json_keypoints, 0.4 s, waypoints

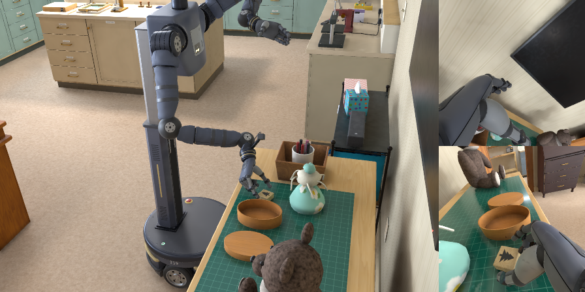R 515 -436 892, 68 -26 -68, -36 -93 0, 46, tips 15 5 125, 15 88 126, 6 44 74, -10 40 66, -22 39 60. L 474 -62 1388, 28 -95 -13, -95 -30 10, 96, tips 15 12 123, 21 -106 124, 4 -106 125, -13 -107 122, -28 -104 102. Camera 810 -1808 1909, -28 82 -50, 95 30 -4
{"right": {"points": [432.8, -404.7, 974.0, 526.6, -405.4, 892.3, 502.9, -466.9, 892.1], "thumb": [15.0, 5.0, 124.5], "index": [15.1, 88.2, 125.7], "middle": [6.1, 43.6, 74.2], "ring": [-9.7, 40.5, 66.2], "little": [-21.5, 39.2, 59.7]}, "left": {"points": [440.0, 52.4, 1403.2, 418.8, -78.9, 1393.7, 528.9, -44.5, 1381.6], "thumb": [15.0, 12.0, 123.1], "index": [21.1, -105.6, 124.2], "middle": [4.0, -106.2, 125.3], "ring": [-12.6, -106.9, 121.5], "little": [-28.1, -104.4, 102.2]}}

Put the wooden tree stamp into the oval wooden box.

{"right": {"points": [439.3, -406.8, 957.5, 533.3, -407.1, 875.8, 509.5, -468.9, 875.5], "thumb": [15.0, 4.9, 124.5], "index": [15.0, 88.4, 125.7], "middle": [6.1, 43.6, 73.6], "ring": [-10.5, 40.5, 66.3], "little": [-21.2, 38.7, 59.1]}, "left": {"points": [439.4, 52.2, 1403.4, 418.2, -79.1, 1393.9, 528.3, -44.7, 1381.8]}}
